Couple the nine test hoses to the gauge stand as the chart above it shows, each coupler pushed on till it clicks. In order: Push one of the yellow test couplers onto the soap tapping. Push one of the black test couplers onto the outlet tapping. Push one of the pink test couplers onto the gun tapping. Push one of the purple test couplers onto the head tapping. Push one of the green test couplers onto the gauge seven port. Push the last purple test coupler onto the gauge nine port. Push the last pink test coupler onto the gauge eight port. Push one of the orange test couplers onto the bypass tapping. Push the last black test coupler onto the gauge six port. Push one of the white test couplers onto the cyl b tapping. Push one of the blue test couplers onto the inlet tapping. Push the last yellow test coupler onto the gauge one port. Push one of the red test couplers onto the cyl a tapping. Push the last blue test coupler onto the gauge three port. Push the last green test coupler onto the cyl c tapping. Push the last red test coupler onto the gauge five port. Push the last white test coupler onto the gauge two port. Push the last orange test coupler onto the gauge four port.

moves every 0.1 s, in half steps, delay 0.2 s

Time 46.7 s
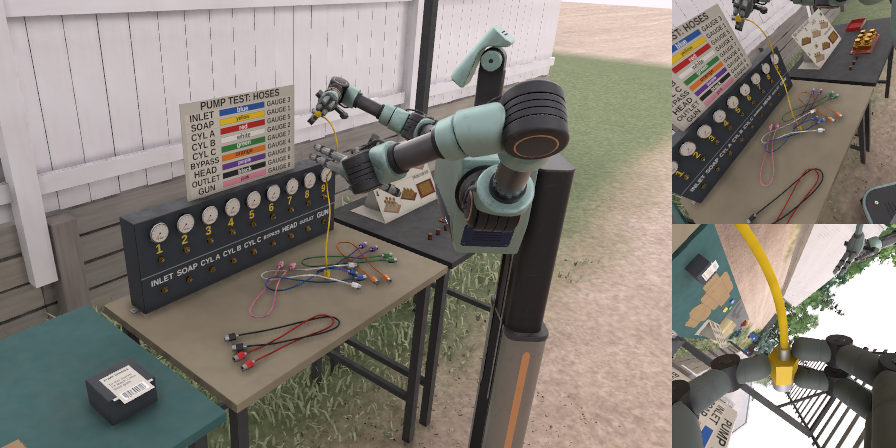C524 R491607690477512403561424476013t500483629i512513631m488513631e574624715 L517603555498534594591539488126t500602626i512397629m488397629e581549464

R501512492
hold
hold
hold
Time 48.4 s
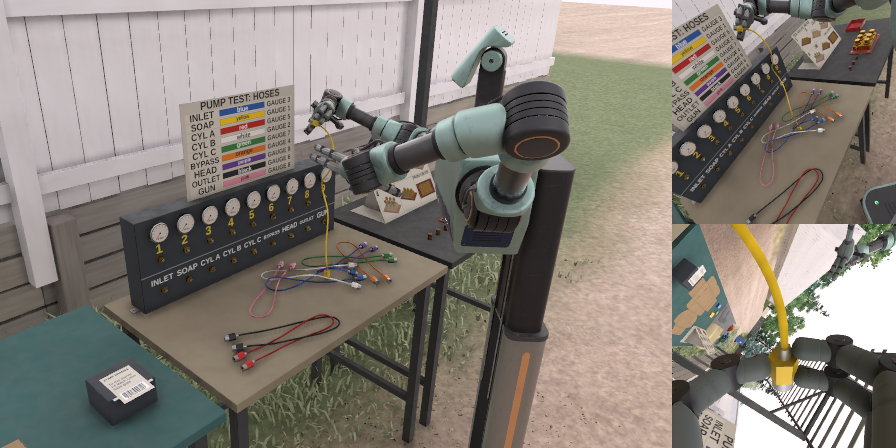C524 R490610688480509402562424481013t500483629i512514631m488514631e570629713 L518603555498534594591540488126t500602626i512397629m488397629e581549464

R521390417504482540500
R527372402499482547500
R530366397493484549500t500511493i500490495m500490494
R537374392485484548500t500513492i500489494m500489493
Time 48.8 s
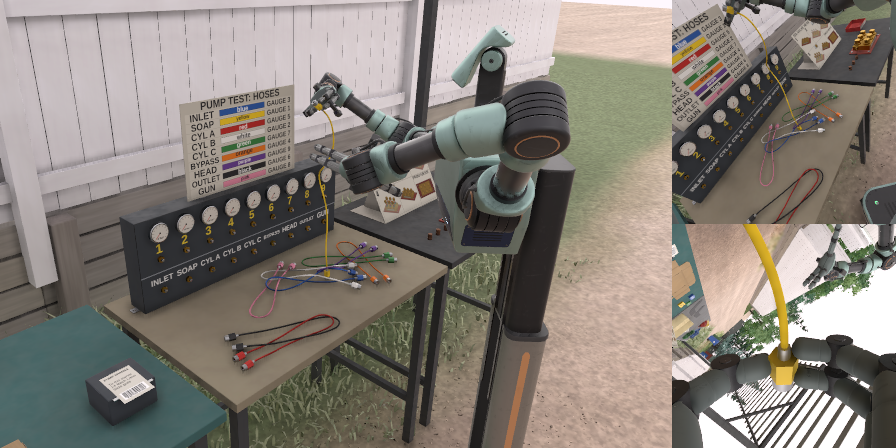C524 R493591673490508401580442487013t500483629i512514631m488514631e566628712 L518603555498534594591540488126t500602626i512397629m488397629e581549464

R545388383479480545500t500514492i500488494m500488493
R559412369481472541500
R572436359483468536500
R574456365482468532500
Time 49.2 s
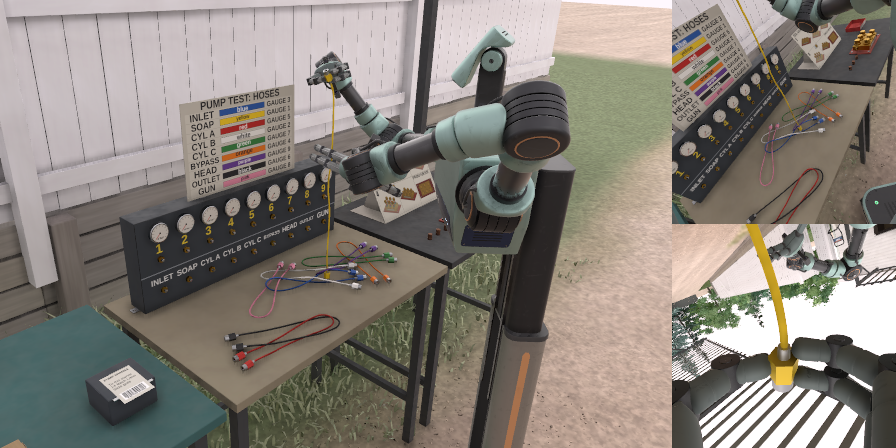C524 R502566649503496400596472504013t500484629i512513630m488513630e553629706 L518603555498534594591540488126t500602626i512397629m488397629e581549464

R568466380480472526500
R553474409479480519500
R536482443486488511500
R520492474491494505500
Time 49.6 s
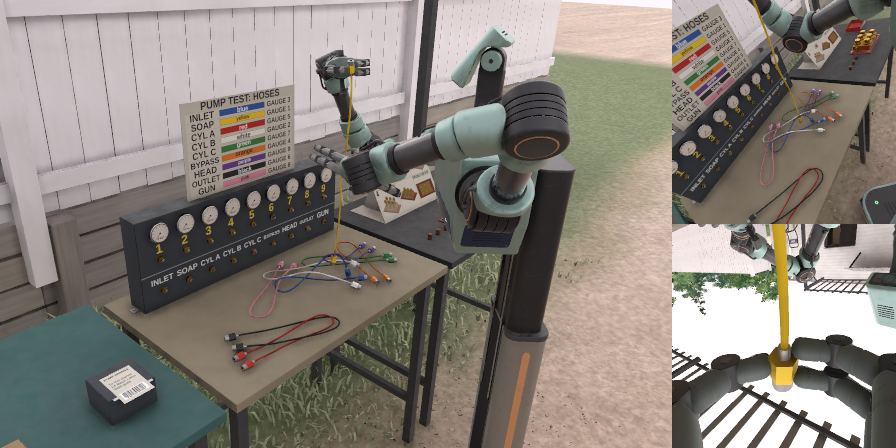C524 R516557622527487404596496527013t500484629i512513630m488513630e535635690 L517603555498534594591539488126t500602626i512397629m488397629e581549464

R508496494
hold
hold
hold
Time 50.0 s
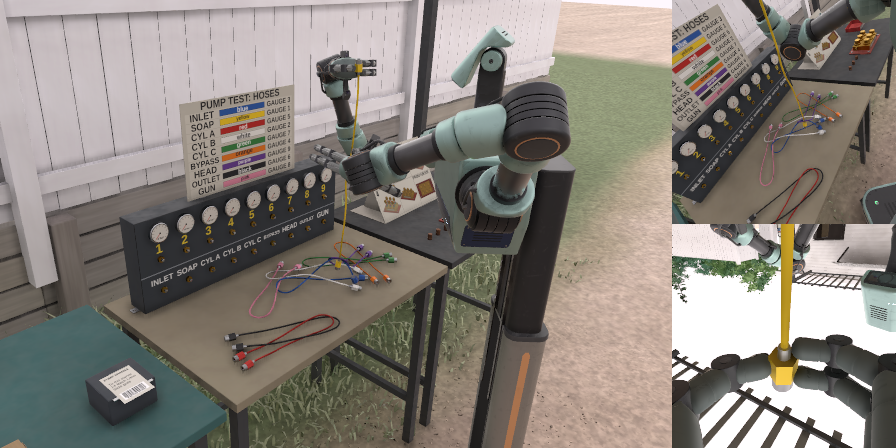C524 R520555617531483406595501531013t500484629i512513630m488513630e531638683 L518603555498534594591540488126t500602626i512397629m488397629e581549464

hold
hold
R503500500
hold
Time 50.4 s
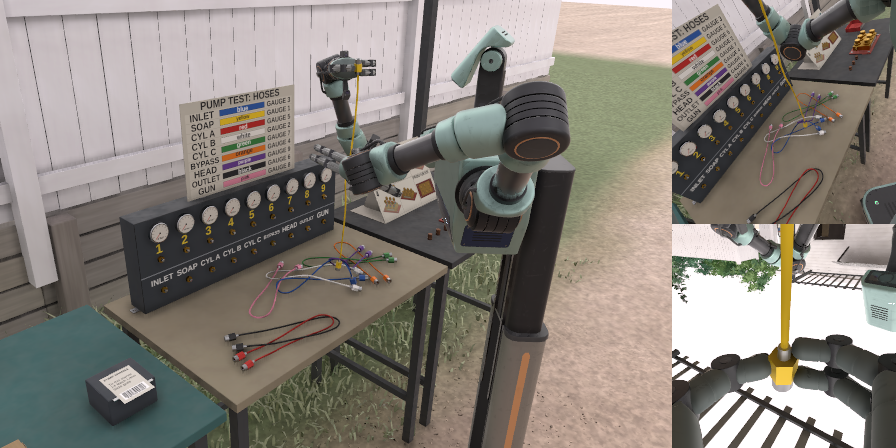C524 R519555617531483406595501531013t500484629i512513630m488513630e531638683 L517603555498534594591540488126t500602626i512397629m488397629e581549464

R503500500
hold
hold
hold
